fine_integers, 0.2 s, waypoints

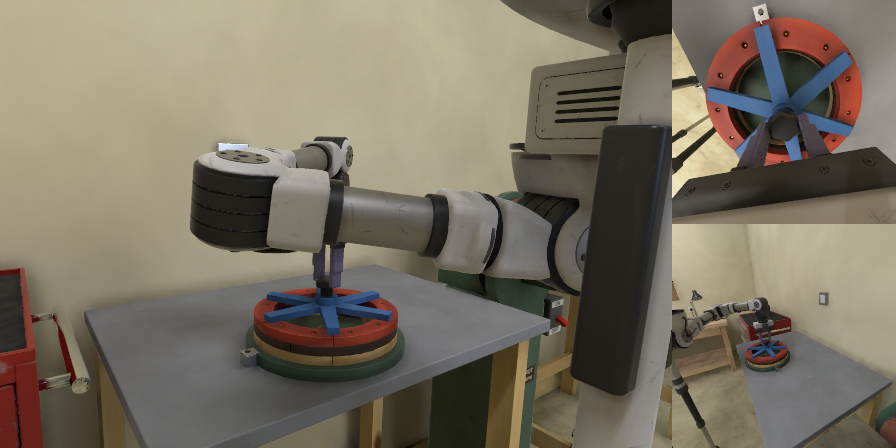R 645 42 128, 1 1 -100, 100 0 1, 41. Base. Camera -7 499 351, 80 -58 -15, -59 -81 3
64525,4153,12812,-22215,-22161,-173,4140,0,0,0

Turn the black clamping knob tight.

64634,3944,12838,-27307,-15489,-28,3148,-16,1,-1
